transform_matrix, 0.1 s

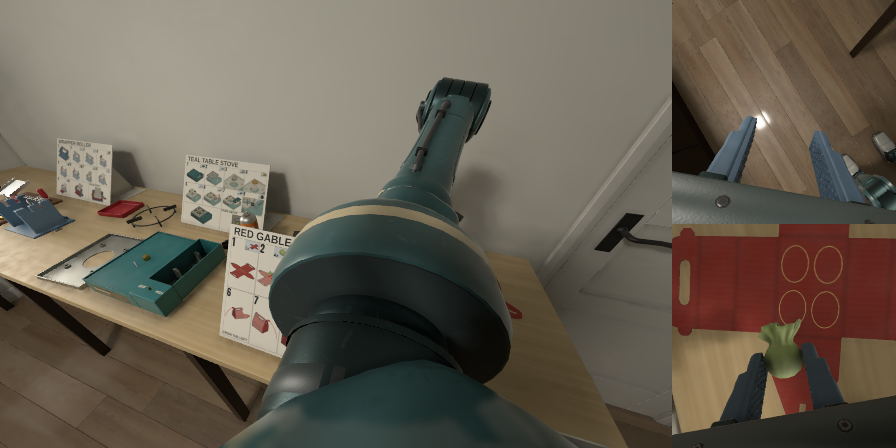R -101 -690 89, -34 1 -94, 3 100 0, 33. L 461 250 119, 36 -17 -92, -71 -69 -15, 50. Base. Head -74 35. Camera 53 -84 587, 22 -78 -58, -96 -27 0
right matrix: -0.939 0.035 -0.341 -0.101 0.034 0.999 0.010 -0.690 0.341 -0.002 -0.940 0.089; gripper: 0.033
left matrix: 0.604 -0.710 0.362 0.461 -0.707 -0.687 -0.168 0.250 0.367 -0.154 -0.917 0.119; gripper: 0.050
base: 0.000 0.000 0.000
head: -1.299 0.619

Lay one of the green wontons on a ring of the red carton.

right matrix: -0.904 0.182 -0.387 -0.123 0.170 0.983 0.066 -0.686 0.392 -0.006 -0.920 0.078; gripper: 0.032
left matrix: 0.605 -0.710 0.362 0.461 -0.707 -0.687 -0.167 0.250 0.367 -0.155 -0.917 0.119
